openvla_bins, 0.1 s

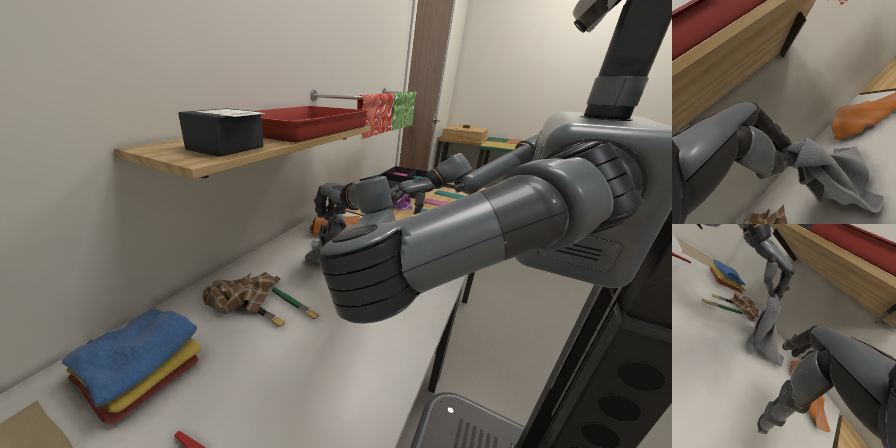R 209 -35 972, -35 85 39, -93 -29 -21, 96, tips 17 -13 122, 29 106 123, 6 107 124, -18 107 121. L -19 -33 848, -31 61 73, 51 76 -41, 0, tips 15 -36 123, 24 -52 125, 6 -51 125, -13 -47 121. Base. Camera 1317, 2 -90 -43

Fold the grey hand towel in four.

128 128 128 128 128 128 255 128 128 128 128 128 128 128 128 128 128 128 128 135 121 123 130 131 130 0 128 128 128 128 128 128 128 128 128 128 128 128 128 128 128
